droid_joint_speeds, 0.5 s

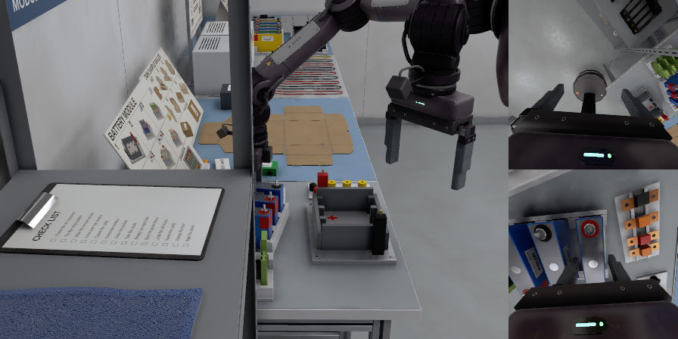R joints 65 80 -109 62 -48 15 -49, 328 -649 101, 0 0 -100, -79 -61 0, 56. L joints 121 5 -112 79 -78 34 161, 512 -5 438, 0 0 -100, 0 -100 0, 110. Torso joints 917. Base. Camera 1227 492 829, -56 -71 -42, -78 62 -2

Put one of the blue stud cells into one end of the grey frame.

[-0.06, -0.05, -0.01, -0.06, 0.07, 0.04, 0.03, 0.73, 0.00, 0.00, 0.00, 0.00, 0.00, 0.00, 0.00, 0.00, 0.000, 0.000, 0.000, 0.000]
